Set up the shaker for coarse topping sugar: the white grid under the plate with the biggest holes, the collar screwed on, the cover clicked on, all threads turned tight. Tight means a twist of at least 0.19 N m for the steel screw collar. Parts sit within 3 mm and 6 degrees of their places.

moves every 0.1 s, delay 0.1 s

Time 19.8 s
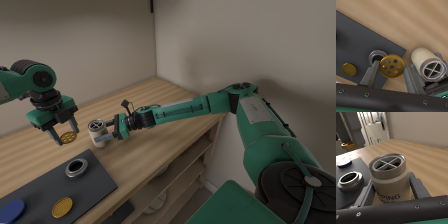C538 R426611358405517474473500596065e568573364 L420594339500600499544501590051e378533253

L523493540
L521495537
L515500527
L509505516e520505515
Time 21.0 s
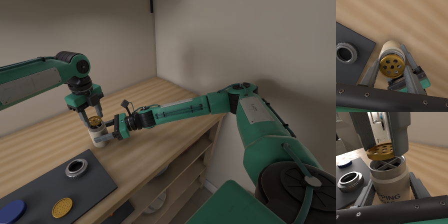C538 R426611358405517474473500596065e568573364 L431597359500600500544500590051e399538271

L500507498
L500505498
L500503499
L500502499
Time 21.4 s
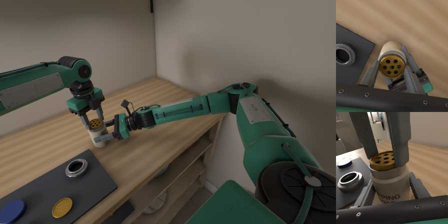C538 R426611358405517474473500596065e568573364 L431600359500600500544500590051e398540271

hold
hold
L500500499500500500514
hold
hold
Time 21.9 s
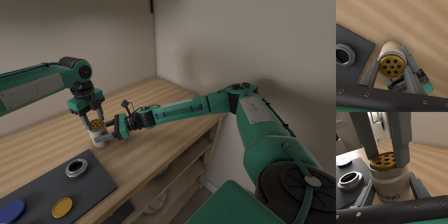C538 R426611358405517474473500596065e568573364 L431600359500600500544500590061e398540272

hold
L499494497501499500500
L499486495501498500500
L497484485500492500508
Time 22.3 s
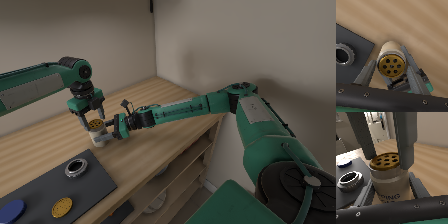C538 R426611358405517474473500596065e568573364 L431600359500600500543500590065e398540271

L493489471500481500500e479486482
L489497459500472500515e470486474
L488503453500467499500e467488469
L488509452499465499508e469492469
